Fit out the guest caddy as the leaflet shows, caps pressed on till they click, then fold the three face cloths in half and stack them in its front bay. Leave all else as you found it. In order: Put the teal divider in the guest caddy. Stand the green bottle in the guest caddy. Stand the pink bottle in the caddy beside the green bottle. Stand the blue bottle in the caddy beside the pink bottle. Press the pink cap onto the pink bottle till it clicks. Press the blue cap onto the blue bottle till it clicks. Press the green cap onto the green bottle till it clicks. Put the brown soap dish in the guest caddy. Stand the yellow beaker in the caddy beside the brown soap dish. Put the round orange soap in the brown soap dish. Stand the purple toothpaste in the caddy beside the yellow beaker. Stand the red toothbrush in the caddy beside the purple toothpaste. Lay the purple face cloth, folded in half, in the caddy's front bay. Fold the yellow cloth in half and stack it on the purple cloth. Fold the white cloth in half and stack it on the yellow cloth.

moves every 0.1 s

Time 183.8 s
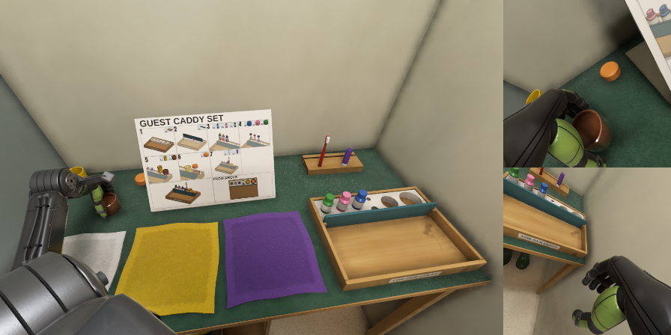C542 R629605260501600497529503596042t515518624i521575625m504575625r488576622l472578609e610600179 L385642366500600500527500404080t515501624i521406625m504407625r488406622l472407608e406615273 E530542

Lt500494500l500505501
Lt500495500i500506500m501500500r500504500l500504500
Lt500494500i500501500m500499500r500504500l500503500
Lr500504500l500505500
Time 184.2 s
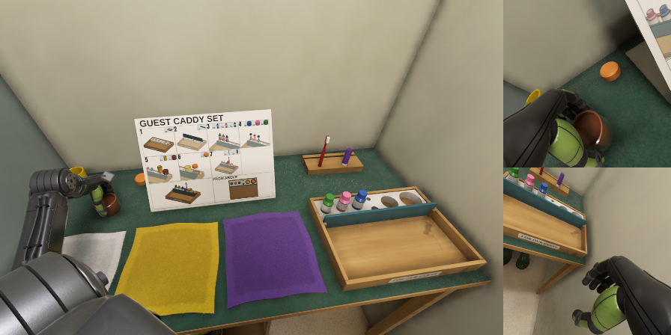C542 R629605260501600497529503596042t515518624i521575625m504575625r488576622l472578609e610600179 L385642366500600500527500404067t515493624i521413625m504409625r488412622l472414609e406615273 E530542

Lt500495500m500499500r500505500l500505500
Lt500495500r500505500
Lr500505500l500504500
L500499500t500499500i500502500r500499500l500497500
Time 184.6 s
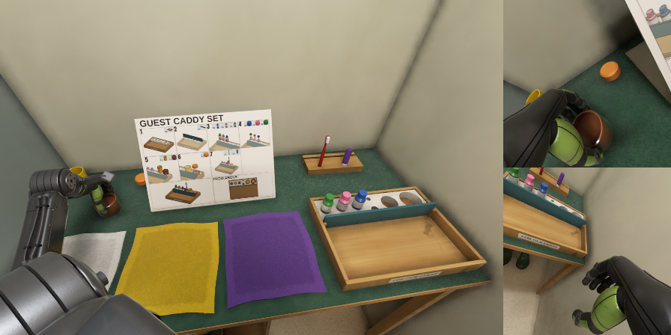C542 R629605260501600497529503596042t515518624i521575625m504575625r488576622l472578609e610600179 L385642366500600500527500404063t515489624i521412625m504408625r488417622l472420609e406615273 E530542

Lt500493500i500506501m500502500r500499500l500495500
Lt501487499i500509500m500504500
Lt501482498i500510500m500505500r500502500
hold
Lt501482498i499511500m500505500l500501500
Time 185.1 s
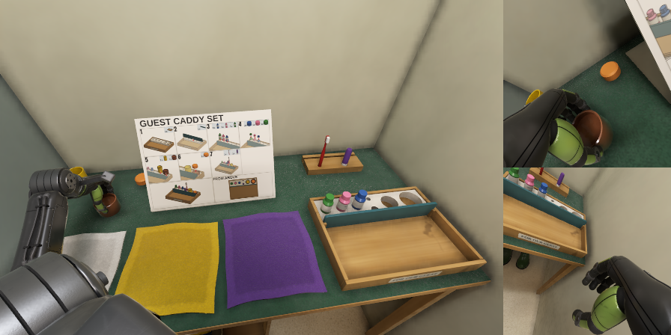C542 R629605260501600497529503596042t515518624i521575625m504575625r488576622l472578609e610600179 L385642366500600500527500404059t515487625i521413626m504411626r487417622l472416609e406615273 E530542

hold
Lr500502500
L500498500i499512499
L500495500
L500490500
L502482500
L504476499500501500500
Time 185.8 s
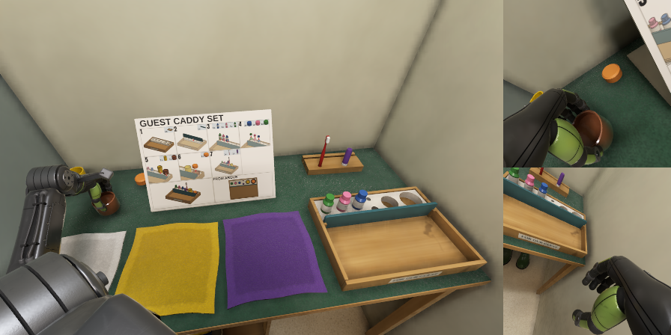C542 R629605260501600497529503596042t515518624i521575625m504575625r488576622l472578609e611600179 L385639366500600500527500404059t515487625i521414625m504411626r487418622l472416609e406615273 E530542

L508473498
L513473496500502500500
L522474494500504500500
L532476492499506500500
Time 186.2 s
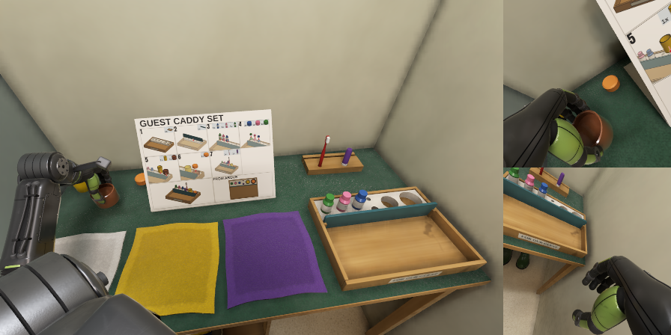C542 R629605260501600497529503596042t515518624i521575625m504575625r488576622l472578609e611600179 L391628365500600501524501403059t515487625i521414625m504411626r487418622l472416609e404613274 E530542

L541477490499507500500
L546477488500508500500
L549477487500508500500
L549477488500508500500
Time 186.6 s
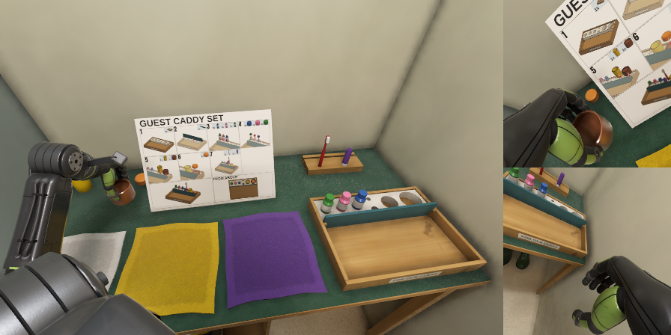C542 R629605260501600497529503596042t515518624i521575625m504575625r488576622l472578609e610600179 L407620361500600500514500401059t515487625i521414625m504411626r487418622l472416609e404613275 E530542

L547478489500508500500t500482497r501502499e498496511
L544480489499507499500e497494513
L537482491499506499500
L530485493500505500500e494491512
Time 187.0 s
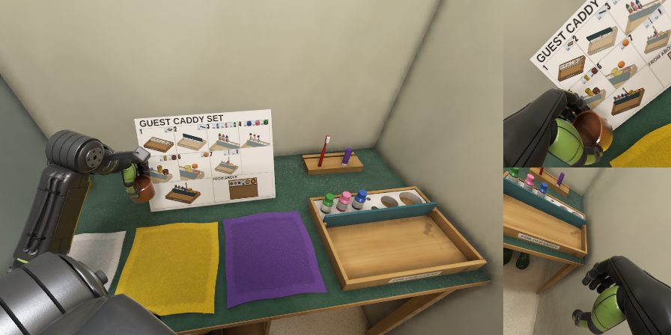C542 R629605260501600497529503596042t515518624i521575625m504575625r488576622l472578609e610600179 L428610355500600500503500400059t515487624i521414625m504411626r488418621l472416609e404611280 E530542

L520490495500504500500e491489507
L512493496e491490503
Le495494501
hold
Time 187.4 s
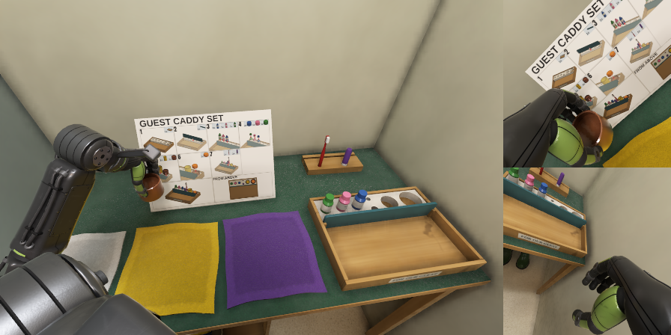C542 R629605260501600497529503596042t515518624i521575625m504575625r488576622l472578609e610600179 L434608354499600500499500400059t515487624i521414625m504411626r488418621l472416609e400607282 E530542

hold
B500500498
B500500491
L501498500 B500500480
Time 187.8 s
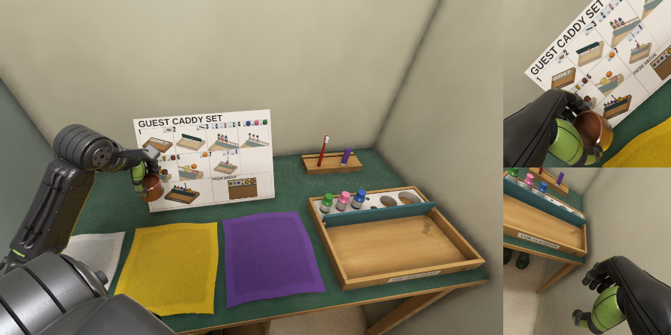C542 R629605260501600497529503596042t515518624i521575625m504575625r488576622l472578609e610600179 L434608354500600500499500400059t515487624i521414625m504411626r488418621l472416609e400607282 E530542

B500500469
B500500459
B500500450
B500500442
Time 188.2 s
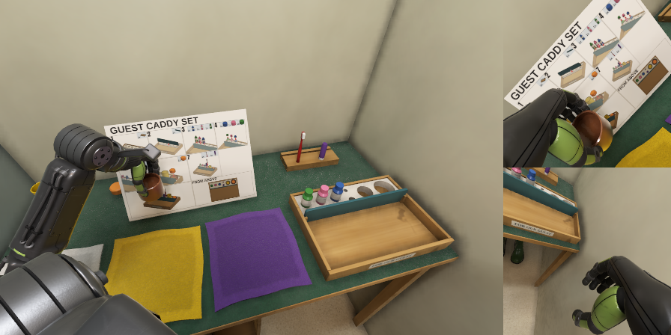C542 R629605260501600497529503596042t515518624i521575625m504575625r488576622l472578609e610600179 L434608354500600500499500400059t515487624i521414625m504411626r488417621l472416609e400607282 E530542

B500500435
B500500429
B500500425
B500500422
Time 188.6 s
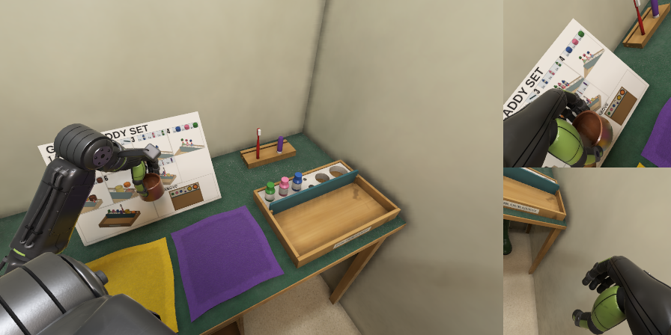C542 R629605260501600497529503596042t515518624i521575625m504575625r488576622l472578609e610600179 L434608354500600500499500400059t515487624i521414625m504411626r488418621l472416609e400607282 E530542

B500500419
B500500419
B500500421
B500500423
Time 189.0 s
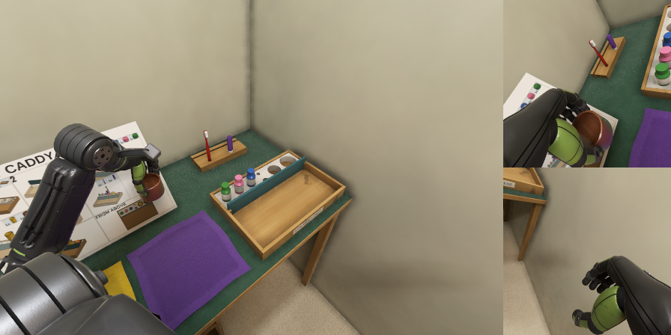C542 R629605260501600497529503596042t515518624i521575625m504575625r488576622l472578609e610600179 L434608354500600500499500400059t515487624i521414625m504411626r488418621l472416609e400607282 E530542

B500500427
B500500432
B500500439
B500500447
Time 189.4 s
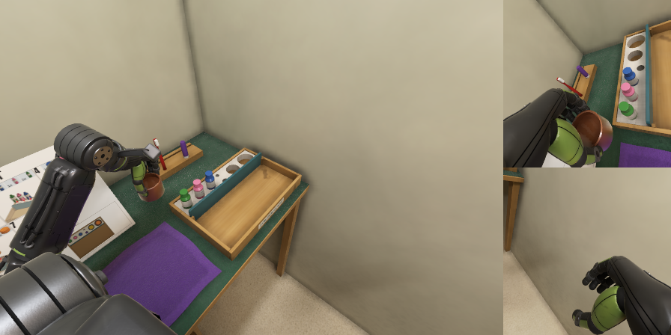C542 R629605260501600497529503596042t515518624i521575625m504575625r488576622l472578609e610600179 L434608354500600500499500400059t515487624i521414625m504411626r488418621l472416609e400607282 E530542

B500500456
B500500465
B500500475
B500500485
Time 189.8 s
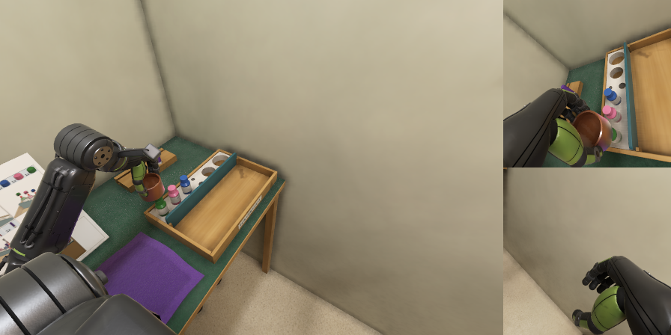C542 R629605260501600497529503596042t515518624i521575625m504575625r488576622l472578609e610600179 L434608354500600500499500400059t515487624i521414625m504411626r488418621l472416609e400607282 E530542

Lr500502500
hold
hold
hold
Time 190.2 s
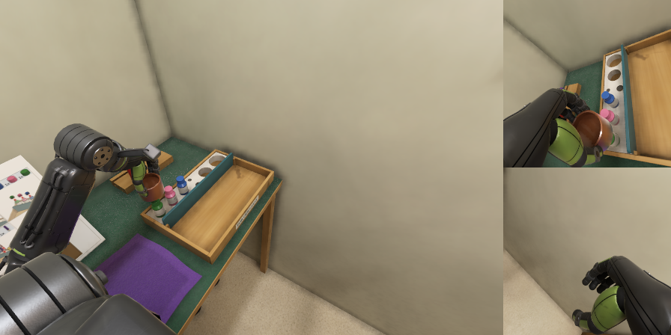C542 R629605260501600497529503596042t515518624i521575625m504575625r488576622l472578609e610600179 L434608354500600500499500400059t515487624i521414625m504411626r487417621l472416609e400607282 E530542

L502499504
L505499509500501500500
L510499517
L515500526500502500500
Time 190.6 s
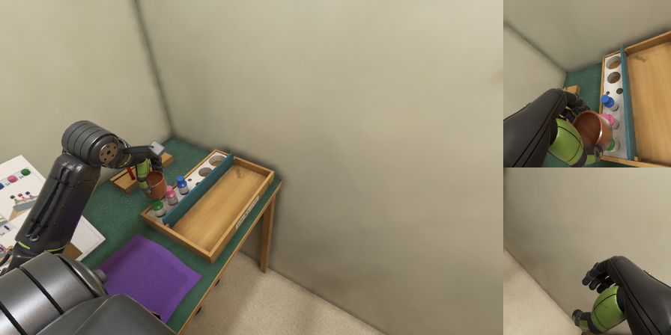C542 R629605260501600497529503596042t515518624i521575625m504575625r488576622l472578609e610600179 L436608358500600500498500400059t515487624i521414625m504411626r487418621l472416609e400606286 E530542

L519501534500503500500
L522502540500503500500
L524501543500503500500
L524501543500503500500
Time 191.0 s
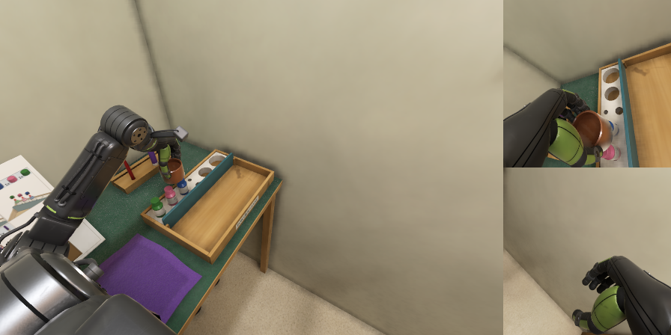C542 R629605260501600497529503596042t515518624i521575625m504575625r488576622l472578609e610600179 L446610374499600498494498400059t515487624i521414625m504411626r487417621l472416609e402599300 E530542

L524501542500504500500
L524501542501504499500e527495533
L524501543501503499500
L525502543501503499500
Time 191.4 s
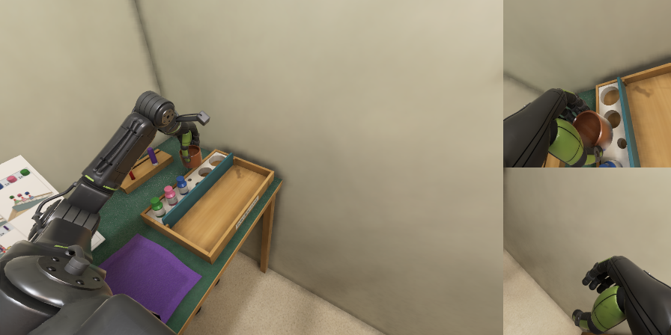C542 R629605260501600496529503596042t515518624i521575625m504575625r488576622l472578609e610600179 L456611393499600497488497401059t515487624i521414625m504411626r487417621l472416609e413595314 E530542

L525502542501504500500
L524503540500504500500
L521507534500504500500
L516511527501503499500
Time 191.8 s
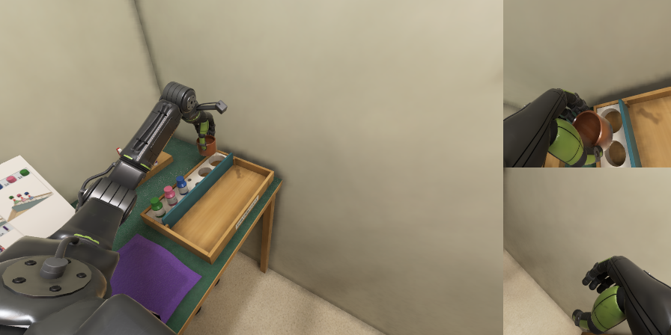C542 R629605260501600496529503596042t515518624i521575625m504575625r488576622l472578609e610600179 L465614410499600496483496402059t515487624i521414625m504411626r487417621l472416609e428592325 E530542

L511514518
L507514511
L505516506
L504517504
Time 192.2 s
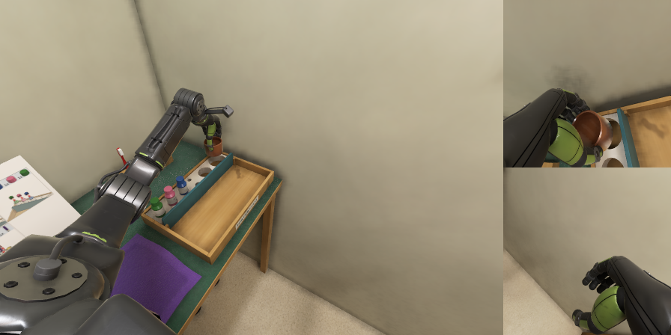C542 R629605260501600496529503596042t515518624i521575625m504575625r488576622l472578609e610600179 L469621416500600497482497402059t515487624i521414625m504411626r487417621l472416609e434592327 E530542

L502519502
L501518501
L500515499
L500509499
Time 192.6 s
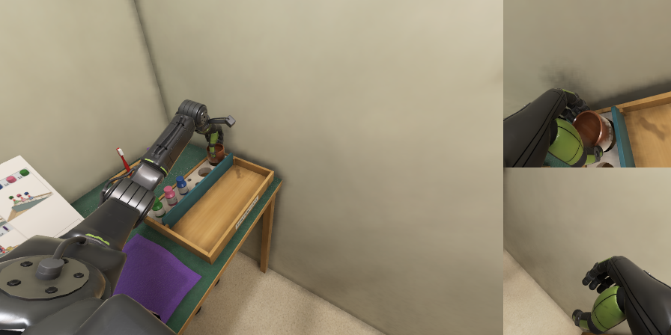C542 R629605260501600496529503596042t515518624i521575625m504575625r488576622l472578609e610600178 L470629417500600497482497402059t515487624i521414625m504411626r487417621l472416609e435595326 E530542

L499504499
hold
hold
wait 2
Lt502482498i500511500m501504499r500501501
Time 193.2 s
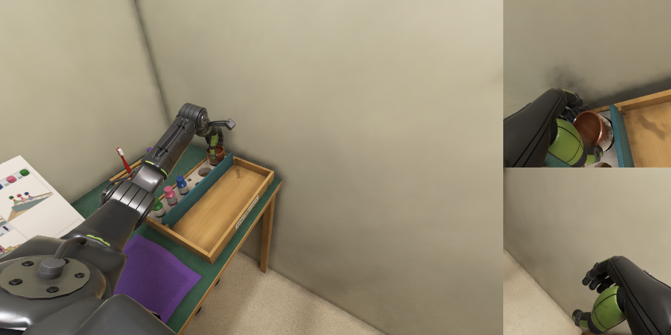C542 R629605260501600496529503596042t515518624i521575625m504575625r488576622l472578609e610600179 L469631417500600497482497402059t515487624i521414625m504411626r487417621l472416609e435596326 E530542

L500497498
hold
hold
hold
hold
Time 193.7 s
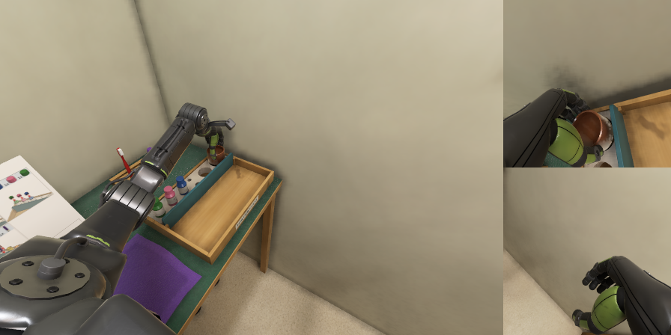C542 R629605260501600496529503596042t515518624i521575625m504575625r488576622l472578609e610600179 L469630417500600497482497402059t515486625i522413625m505411625r487417622l472416609e435596326 E530542

L500500500
L500502500
L500503500
L499503499
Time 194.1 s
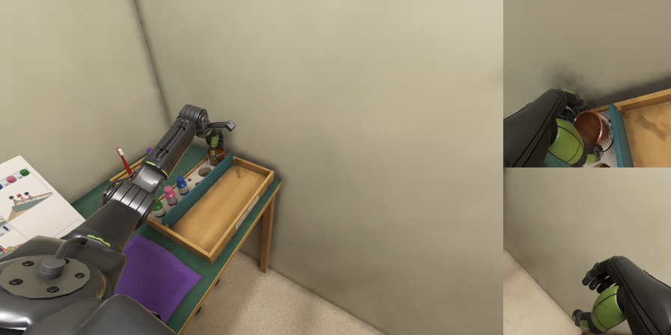C542 R629605260501600496529503596042t515518624i521575625m504575625r488576622l472578609e610600179 L469632417500600497482497402059t516486625i522413625m505411625r487417622l472416609e435596326 E530542

L500504499
L500504499
L500503499
L500503499
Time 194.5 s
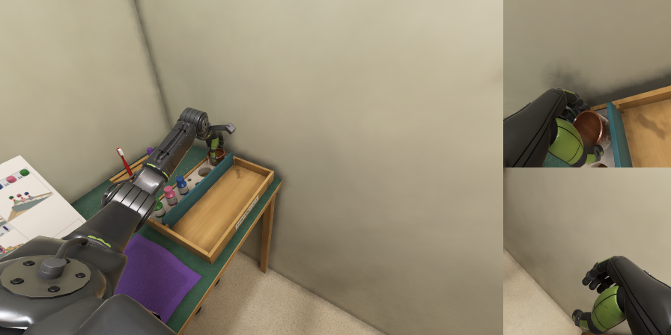C542 R629605260501600496529503596042t515518624i521575625m504575625r488576622l472578609e610600179 L469634417500600497482497402059t516486625i522413625m505411625r487417622l472416609e435597325 E530542

L500504499
L500504499
L499504499
L499503499
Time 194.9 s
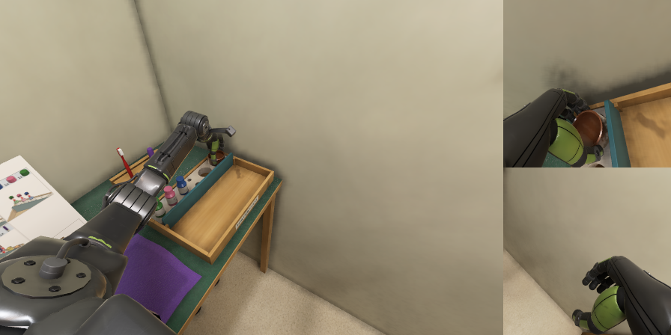C542 R629605260501600496529503596042t515518624i521575625m504575625r488576622l472578609e610600179 L469637417500600497482497402059t516486625i522413625m505411625r487417622l472416609e436597325 E530542

L500503499
L500502499
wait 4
L500499499
L500500499
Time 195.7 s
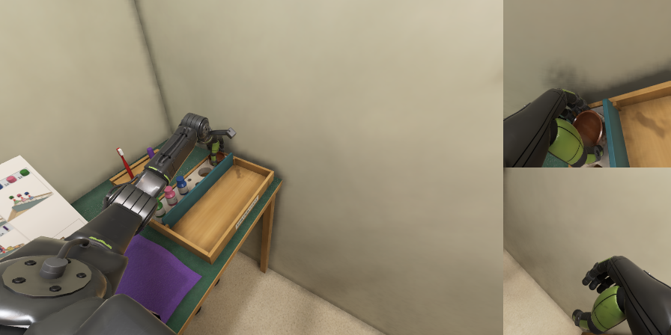C542 R629605260501600496529503596042t515518624i521575625m504575625r488576622l472578609e610600179 L469638417500600497482497402059t516486625i522413625m505411625r487417622l472416609e436598325 E530542

Lt500483497r501502499
L499501499
L499501499
L500498499
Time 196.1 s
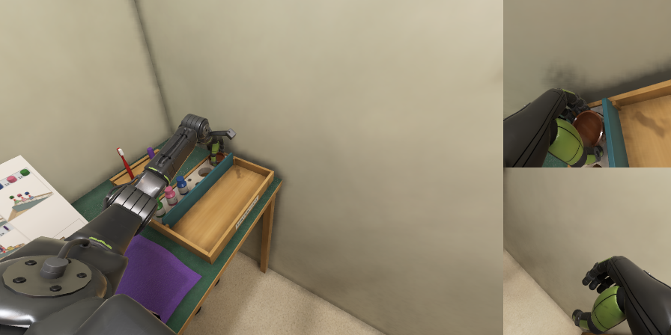C542 R629605260501600497529503596042t515518624i521575625m504575625r488576622l472578609e610600179 L469639417500600498482498402059t515487624i522414625m505411625r488418622l472416609e436598325 E530542

hold
hold
hold
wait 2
L500497500t501485498i499509500m499504500
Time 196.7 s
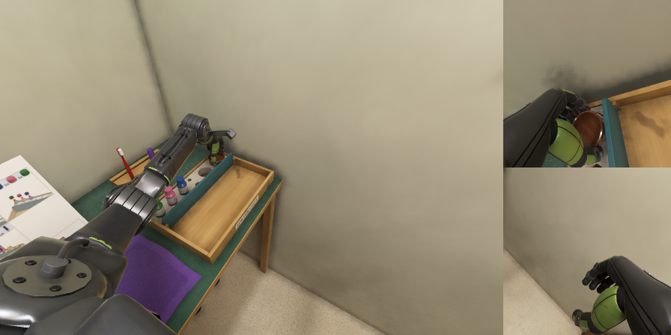C542 R629605260501600496529503596042t515518624i521575625m504575625r488576622l472578609e610600179 L470639417500600497482497402059t515487624i522414625m505411625r488418622l472416609e436598324 E530542

Lt501494500i499504500m500502500r500501500
Lt500501500i500499500m500499500r500499500l500499500
L500497499t500503500i500497500m501497500r500497500l500497500
L500494499t500504500i500495500m500495500r500495500l500496500
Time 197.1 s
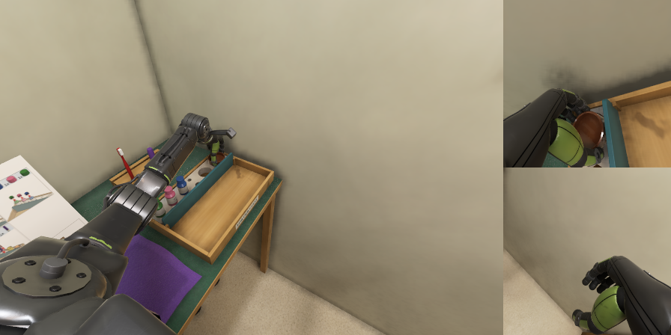C542 R629605260501600496529503596042t515518624i521575625m504575625r488576622l472578609e610600179 L470638417500600497482497402062t515489625i521414626m504410625r488417622l472414609e436598325 E530542

L499489499t500510500i500492500m500494500r500491500l501496500
L499480499t500508500i500495500m500499500r500493500
L500472499i500499500m500502500l500496499
L500467498t500501500i500502500l500496499
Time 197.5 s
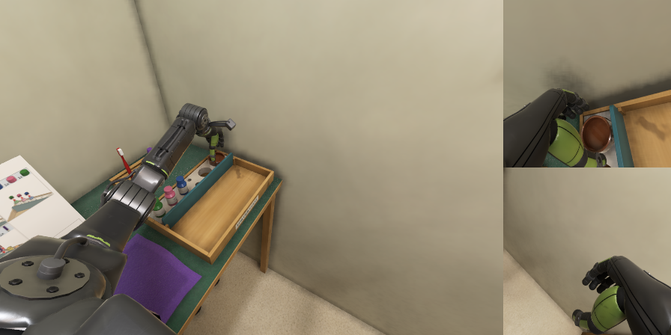C542 R629605260501600496529503596042t515518624i521575625m504575625r488576622l472578609e610600179 L470629417500600498482498402075t515498625i521407626m505408625r488408622l472409609e435596326 E530542

L498465496
L494467490
L490471481500499500500
L483481469500497501500
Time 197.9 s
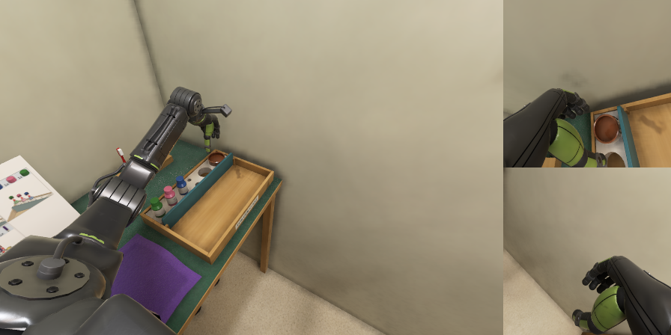C542 R629605260501600496529503596042t515518624i521575625m504575625r488576622l472578609e610600179 L467617413500600498482498402074t515498625i521409626m505408625r488408622l473407608e431593326 E530542

L477489459500496500500
L474496453500496500500
L473498452500496500500
L473499451500495500500
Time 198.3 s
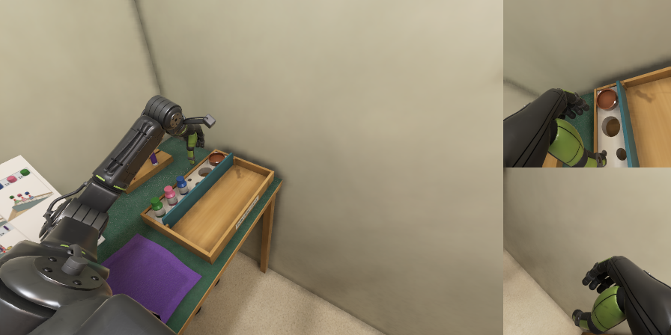C542 R629605260501600497529503596042t515518624i521575625m504575625r488576622l472578609e610600179 L456614392500600499489499401074t515498625i521409626m505408625r488408622l473407608e414597314 E530542

L473500451500495500500
L473500450500496500500
L473499450499496500500
L474500452499496500500
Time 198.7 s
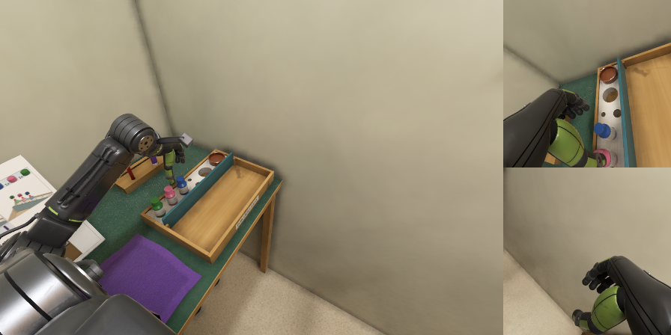C542 R629605260501600497529503596042t515518624i521575625m504575625r488576622l472578609e610600179 L444614371500600500496500400074t515498625i521409626m505408625r488408622l473407608e401599297 E530542

L475500455499496501500
L479500461499496501500
L483500470500497500500
L488501480500498500500
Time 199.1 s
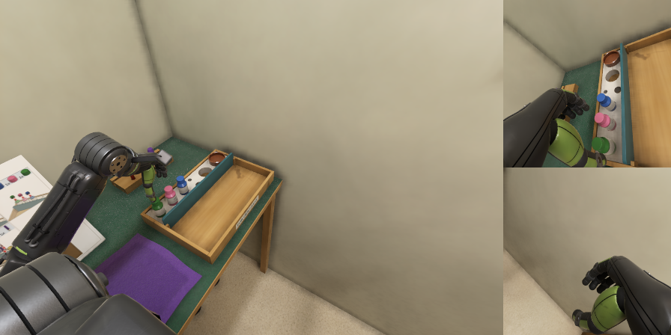C542 R629605260501600497529503596042t515518624i521575625m504575625r488576622l472578609e610600179 L436614357500600501501501400074t515498625i521409626m505408625r488408622l473407608e398605281 E530542

L492501487
hold
L499500498
hold
hold
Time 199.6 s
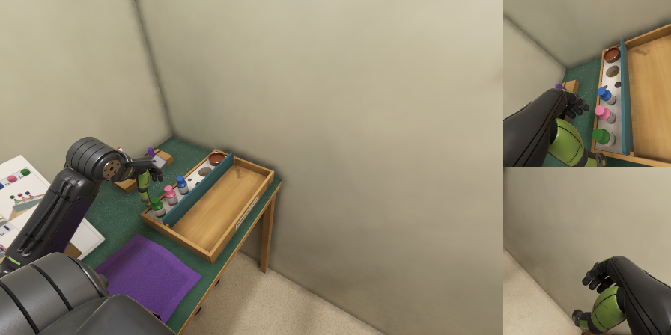C542 R629605260501600497529503596042t515518624i521575625m504575625r488576622l472578609e610600179 L435614354500600500501500400074t515498625i521409626m505408625r488408622l473407608e398606277 E530542

hold
hold
L500500501
hold
hold
L500500500
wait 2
B500500503
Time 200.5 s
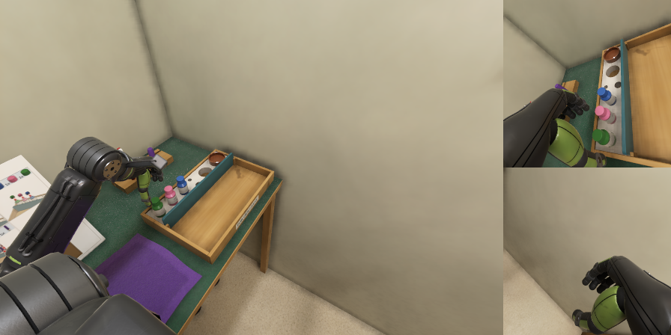C542 R629605260501600497529503596042t515518624i521575625m504575625r488576622l472578609e610600179 L435615355500600500501500400074t515498625i521409626m505408625r488408622l473407608e398606277 E530542

B499501510
B498501521
B496502532
B495503542
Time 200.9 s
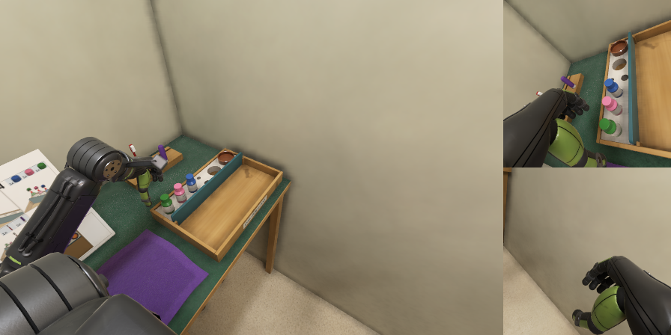C542 R629605260501600497529503596042t515518624i521575625m504575625r488576622l472578609e610600179 L435615354500600500501500400074t515498625i521409626m505408625r488408622l473407608e398606277 E530542

B494503552
B493503560
B493504567
B492504572
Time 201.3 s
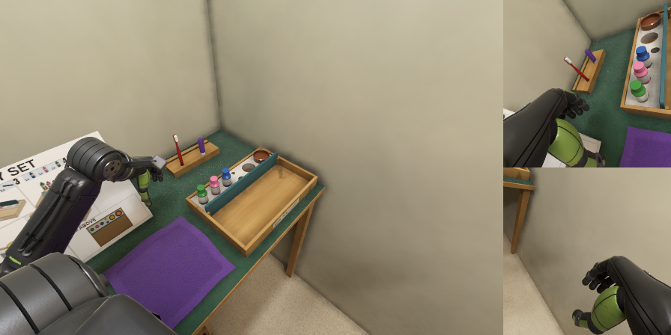C542 R629605260501600497529503596042t515518624i521575625m504575625r488576622l472578609e610600179 L435615355500600500501500400074t515498625i521409626m505408625r488408622l473407608e398606277 E530542

B491504577
B491504579
B491504580
B491504579
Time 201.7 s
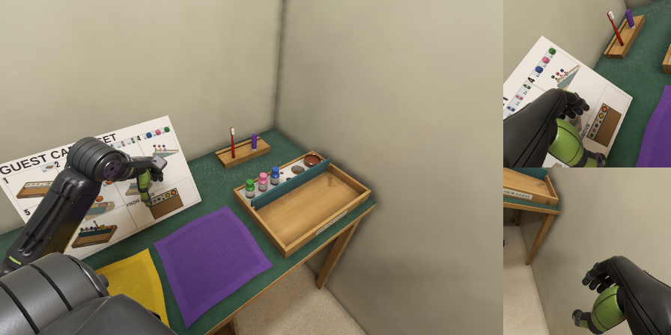C542 R629605260501600496529503596042t515518624i521575625m504575625r488576622l472578609e611600182 L435615354500600500501500400074t515498625i521409626m505408625r488408622l473407608e396606274 E530542

B492505577
B492504573
B493504567
B493503560
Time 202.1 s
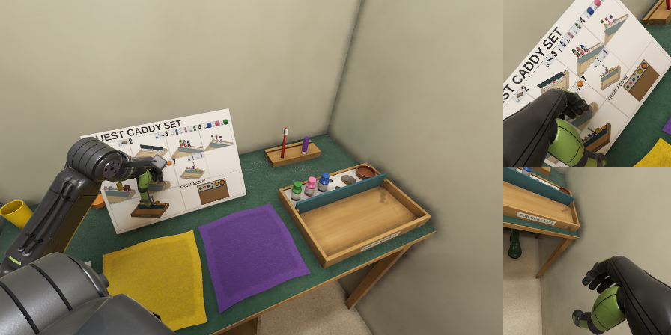C542 R629605260501600496529503596042t515518624i521575625m504575625r488576622l472578609e611600179 L435615354500600500501500400074t515498625i521409626m505408625r488408622l473407608e398606277 E530542

B494503552
B495503543
B497502533
B498501522
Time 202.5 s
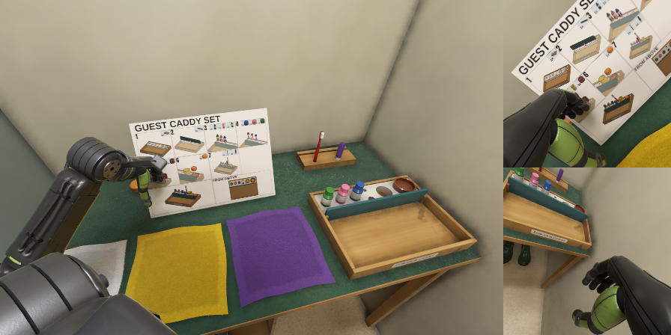C542 R629605260501600497529503596042t515518624i521575625m504575625r488576622l472578609e611600179 L435615355500600500501500400074t515498625i521409626m505408625r488408622l473407608e398606277 E530542

B499500510
hold
hold
hold
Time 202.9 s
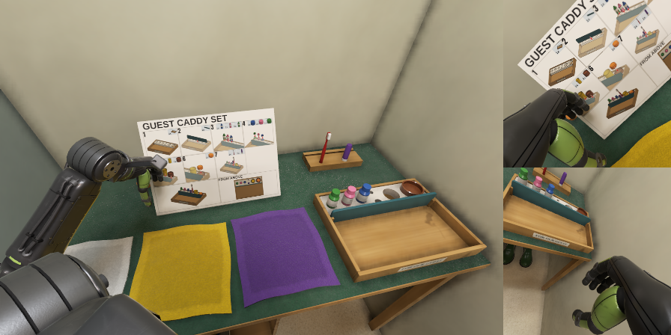C542 R629605260501600497529503596042t515518624i521575625m504575625r488576622l472578609e610600179 L435615354500600500501500400074t515498625i521409626m505408625r488408622l473407608e398606277 E530542

hold
L495500500
L490499500500499500500
L481499500500498501500
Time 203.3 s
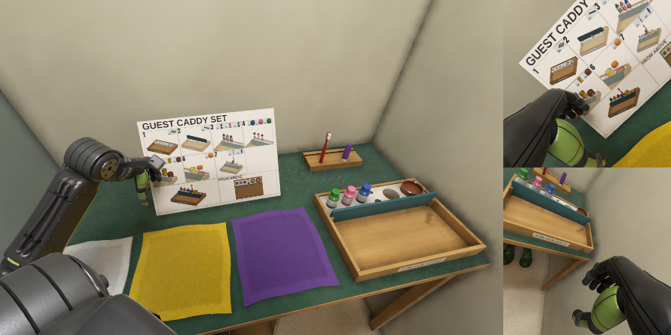C542 R629605260501600497529503596042t515518624i521575625m504575625r488576622l472578609e610600179 L433615355500600500502500400074t515498625i521409626m505408625r488408622l473407608e398606276 E530542

L471500500500498502500
L461500500500497502500
L453500501499496502500
L447500501499495503500
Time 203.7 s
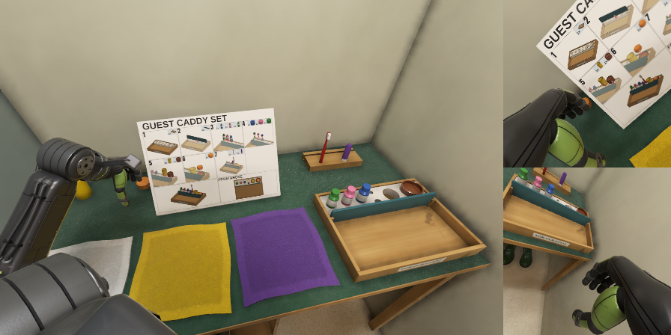C542 R629605260501600497529503596042t515518624i521575625m504575625r488576622l472578609e610600179 L417615355497600500507500400074t515498625i521409626m505408625r488408622l473407608e397606271 E530542

L446501502500495503500
L446501505500495503500
L447501509500495503500
L452501513500496503500
